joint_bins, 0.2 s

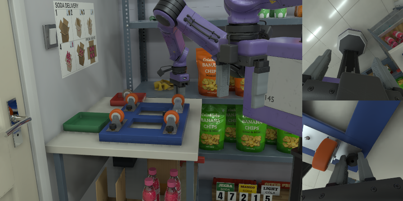R joints 132 20 -87 124 81 -64 66, 86 -592 60, 0 0 -100, -7 -100 0, 25. L joints 143 29 72 112 104 101 -138, 356 47 265, 0 0 -100, 0 -100 0, 94. Torso joints 733. Base. Camera 822 514 447, -45 -85 -28, -88 48 -3

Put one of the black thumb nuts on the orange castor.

125 128 128 129 134 125 210 1 127 128 128 128 128 127 128 255 129 128 128 128
